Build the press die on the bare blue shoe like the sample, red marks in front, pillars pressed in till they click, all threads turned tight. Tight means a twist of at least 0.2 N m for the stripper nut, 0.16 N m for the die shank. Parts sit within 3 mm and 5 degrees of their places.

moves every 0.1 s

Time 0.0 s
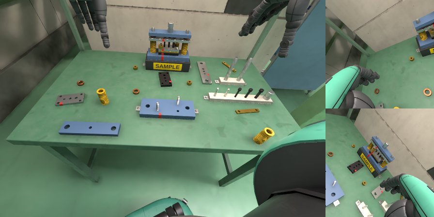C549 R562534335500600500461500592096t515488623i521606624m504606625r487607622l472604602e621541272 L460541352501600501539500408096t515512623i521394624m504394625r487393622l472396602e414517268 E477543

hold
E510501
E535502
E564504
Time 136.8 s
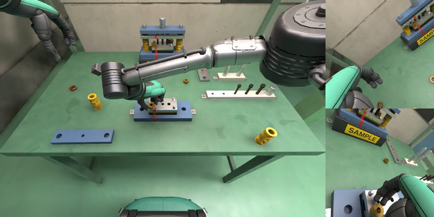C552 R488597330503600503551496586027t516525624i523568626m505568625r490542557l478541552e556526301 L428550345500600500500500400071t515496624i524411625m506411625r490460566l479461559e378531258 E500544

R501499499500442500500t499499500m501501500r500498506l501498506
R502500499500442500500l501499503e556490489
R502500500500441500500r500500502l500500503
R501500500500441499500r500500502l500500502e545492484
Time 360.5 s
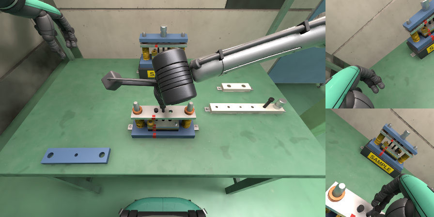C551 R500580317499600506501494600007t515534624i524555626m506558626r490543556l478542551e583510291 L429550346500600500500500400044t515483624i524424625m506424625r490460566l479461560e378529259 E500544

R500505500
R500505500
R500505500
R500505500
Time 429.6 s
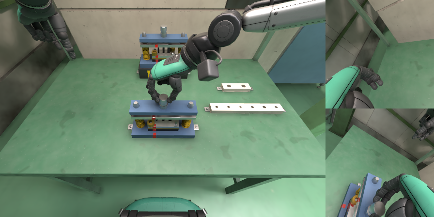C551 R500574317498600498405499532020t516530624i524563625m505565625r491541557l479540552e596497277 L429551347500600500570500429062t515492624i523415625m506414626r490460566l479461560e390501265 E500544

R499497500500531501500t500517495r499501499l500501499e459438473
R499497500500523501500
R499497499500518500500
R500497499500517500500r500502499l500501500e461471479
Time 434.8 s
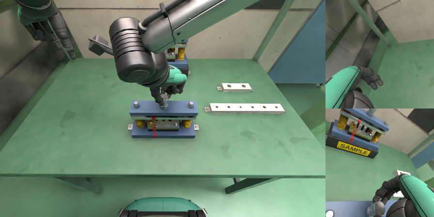C551 R500574317500600500555500583018t508531623i524562625m506566625r490541557l479541552e562488285 L429551347500600500570500429062t515492624i523415625m506414626r490460566l479461560e390501265 E500544

R501500499500519500500t515532486r499501499l500501499
R501500499500517500500
R501499499500510500500
R500499500500505500500t517532485i496485494m500483492r500502499
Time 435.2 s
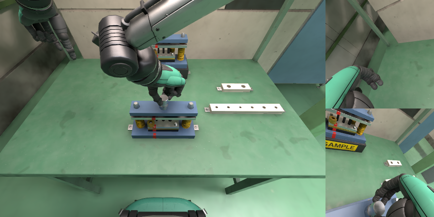C551 R500575317500600500571500570017t508532623i525563625m505566625r490542557l478542551e557488286 L429551347500600500570500429062t515492624i523415625m506414626r490460566l479461560e390501265 E500544

hold
hold
Rt516528489i497487495m500485494
R500498499500500500500t507512497i498494498m500494498
Rt500499500i500500501m499500500
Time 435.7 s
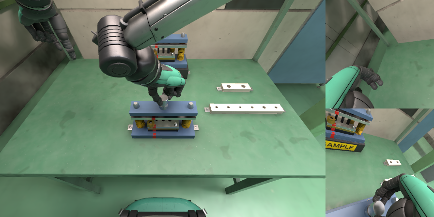C551 R500574317500600501572499570019t508531623i525564625m506567625r490543556l478542551e557488286 L429551347500600500570500429062t515492624i523415625m506414626r490460566l479461560e390501265 E500544

R500495500t500499500i500501500m500501500
R500482500t500499500i500501500m500501500
R503469500t500499499i500502499m500502499
R517467506t501494500i500504500m500504500r500499501l500499501
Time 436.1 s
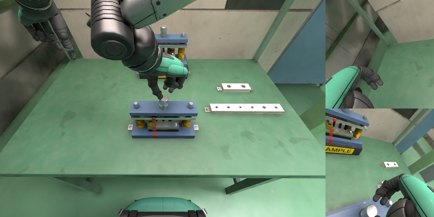C551 R501566317500600501572500569023t508529623i525566625m506569625r490543556l478542551e559486284 L429551347500600500570500429062t515492624i523415625m506414626r490460566l479461560e390501265 E500544

R534472513t504491501i499506500m500506500r500498504l500500503e534490486
R548480519t505493501i499505500m501503500l500499503e543495485
R555487521t505496501r500499507l501497504e547501485
R557491522r500499505l501498504e547506484
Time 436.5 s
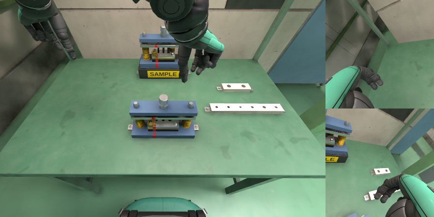C551 R518558324500600500572500569036t513522624i524571625m506573625r490541561l478540555e577484278 L429551347500600500570500429062t515492624i523415625m506414626r490460566l479461560e390501265 E500544

R557492523500499499500t502500500i500501500r500499505l501499504e544508483
R557492522r500500502
R557492522r500500502l500500502e543520486
R557493522e540524486
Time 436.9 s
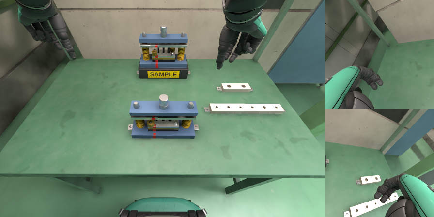C551 R546554335500600500571500570036t514522624i524572625m507573625r490540566l479539559e596490271 L429551347500600500570500429062t515492624i523415625m506414626r490460566l479461560e390501265 E500544

R557493522e535525486
R553493521e529524487
R548493519
R536495514
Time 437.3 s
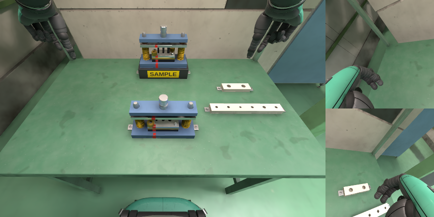C551 R567551344500600500571500570036t515522624i524572625m507573625r490540566l478539559e609500265 L429551347500600500570500429062t515492624i523415625m506414626r490460566l479461560e390501265 E500544

R523496509
R511498504
hold
R500499500500500500500
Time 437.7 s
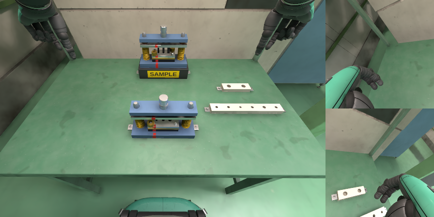C551 R572551346500600500571500570036t515522624i524572625m507573625r490540566l478539559e611501263 L429551347500600500570500429062t515492624i523415625m506414626r490460566l479461560e390501265 E500544

hold
hold
hold
hold
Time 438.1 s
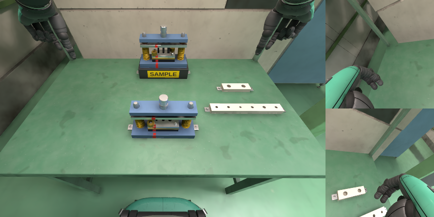C551 R572551346500600500571500570036t515522624i524572625m507573625r490540566l478539559e611501263 L429551347500600500570500429062t515492624i523415625m506414626r490460566l479461560e390501265 E500544

hold
hold
hold
hold
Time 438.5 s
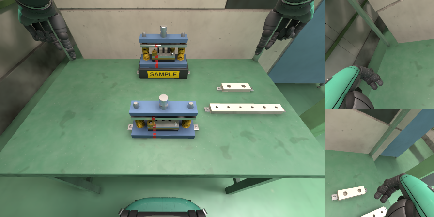C551 R572551346500600500571500570036t515522624i524572625m507573625r490540566l478539559e611501263 L429551347500600500570500429062t515492624i523415625m506414626r490460566l479461560e390501265 E500544

done
